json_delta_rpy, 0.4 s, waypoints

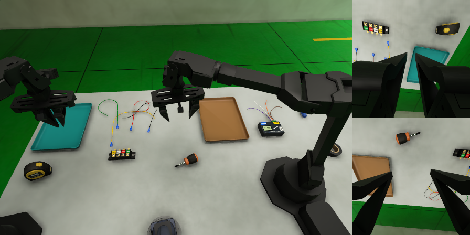R 295 -107 1051, 0 -5 -100, 3 100 -5, 66. L 339 264 1060, 0 3 -100, 1 100 3, 14. Camera -85 -16 1514, 62 -13 -77, -21 -98 0

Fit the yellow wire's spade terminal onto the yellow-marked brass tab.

{"right": {"position": {"x": -2.0, "y": -28.2, "z": 0.0}, "rotation": {"roll": -0.3, "pitch": -0.1, "yaw": -0.3}}, "left": {"position": {"x": 18.8, "y": -55.2, "z": -70.0}, "rotation": {"roll": 0.6, "pitch": 0.0, "yaw": 1.3}}}
